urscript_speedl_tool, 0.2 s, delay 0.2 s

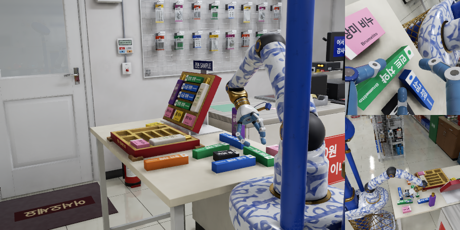R 310 357 1222, 22 71 -67, -69 -37 -62, 63, tips 0 -40 147, 34 20 147, -34 20 147. Base. Camera 436, -1 20 98, 100 3 0

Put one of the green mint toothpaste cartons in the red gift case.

speedl(in_tool([0.000, 0.000, 0.000, 0.00, 0.00, 0.00]), a=5)
rq_move(141)
set_thumb([0.000, 0.000, 0.000])
set_index([0.000, 0.000, 0.000])
set_middle([0.000, 0.000, 0.000])
set_base([0.000, 0.000, 0.00])
